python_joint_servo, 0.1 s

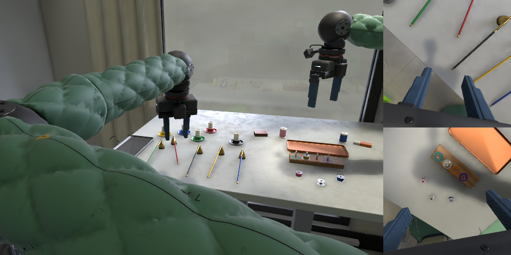R joints 114 62 -97 115 106 -97 54, 666 -325 232, 0 0 -100, 0 -100 0, 110. L joints 99 31 -93 90 91 -84 40, 885 72 143, 17 -6 -98, -33 -95 0, 45. Torso joints 460. Camera 236 468 457, 77 -53 -36, -58 -82 -1
right.servo_j([1.985, 1.078, -1.696, 2.015, 1.844, -1.700, 0.944])
right.gripper.move(0.110)
left.servo_j([1.730, 0.546, -1.620, 1.564, 1.588, -1.458, 0.690])
left.gripper.move(0.045)
torso.move(0.460)

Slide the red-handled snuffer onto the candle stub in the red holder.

right.servo_j([1.985, 1.078, -1.696, 2.016, 1.844, -1.700, 0.944])
left.servo_j([1.687, 0.490, -1.622, 1.478, 1.536, -1.377, 0.579])
